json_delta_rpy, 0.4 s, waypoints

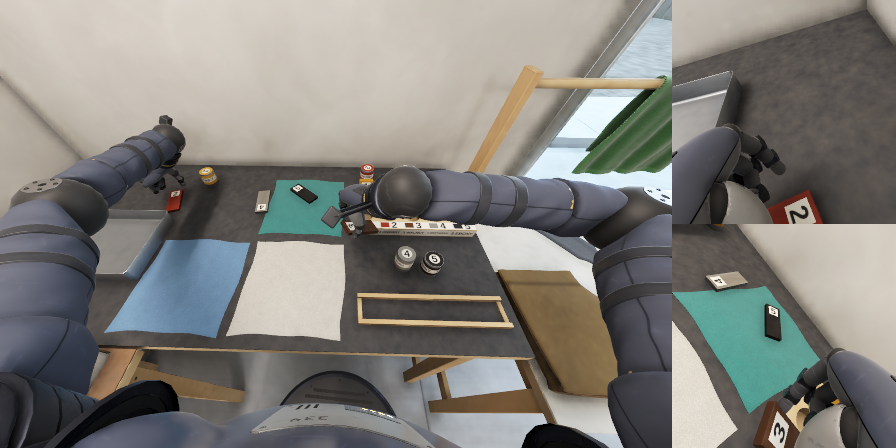R 463 3 994, 6 3 -100, 87 49 7, 23, tips 15 19 124, 16 68 126, 6 45 63, -10 42 56, -22 42 51. L 651 605 909, 27 11 -96, 39 -92 0, 41, tips 16 -8 125, 15 -85 125, 6 -43 74, -10 -40 66, -21 -39 60. Base. Head 5 50. Camera 127 7 1392, 64 6 -77, 9 -100 0

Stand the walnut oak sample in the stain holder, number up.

{"right": {"position": {"x": 46.6, "y": -25.2, "z": 16.0}, "rotation": {"roll": 11.3, "pitch": 7.3, "yaw": -21.3}, "grip": 0.08, "thumb": {"thumb_x": 1.8, "thumb_y": 19.2, "thumb_z": -4.3}, "index": {"index_x": 2.4, "index_y": -19.2, "index_z": -5.8}, "middle": {"middle_x": 0.0, "middle_y": 0.0, "middle_z": -0.1}, "ring": {"ring_x": 0.3, "ring_y": -0.1, "ring_z": 0.0}, "little": {"little_x": 0.7, "little_y": -0.9, "little_z": 0.8}}, "left": {"grip": 0.42, "thumb": {"thumb_x": 0.0, "thumb_y": -0.1, "thumb_z": 0.0}, "index": {"index_x": 0.1, "index_y": 0.3, "index_z": 0.0}, "middle": {"middle_x": 0.0, "middle_y": 0.1, "middle_z": 0.0}, "ring": {"ring_x": 0.0, "ring_y": -0.1, "ring_z": 0.0}, "little": {"little_x": 0.3, "little_y": 0.1, "little_z": 0.1}}, "head": {"pan": 0.1, "tilt": 0.0}}
